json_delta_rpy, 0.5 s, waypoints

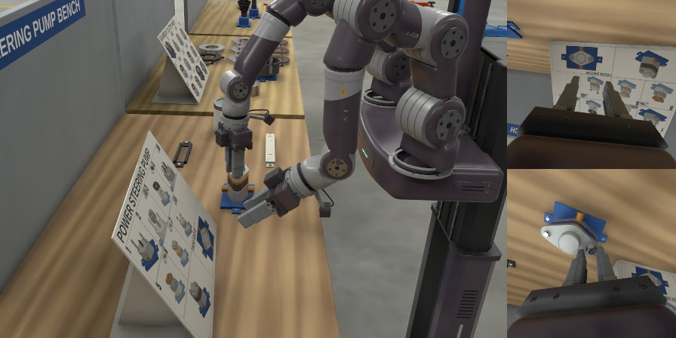R 459 -19 108, 1 0 -100, -52 86 0, 22. L 414 247 148, 75 -13 -65, 17 99 0, 45. Base. Camera 394 1160 729, 1 -89 -46, -100 -3 2

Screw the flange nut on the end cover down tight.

{"right": {"position": {"x": -6.5, "y": 3.2, "z": -0.3}, "rotation": {"roll": 0.0, "pitch": 0.1, "yaw": 58.1}}, "left": {"position": {"x": -0.8, "y": 0.0, "z": 0.3}}, "base": {"forward": 0.0, "left": -0.2, "turn_left": 0.0}}
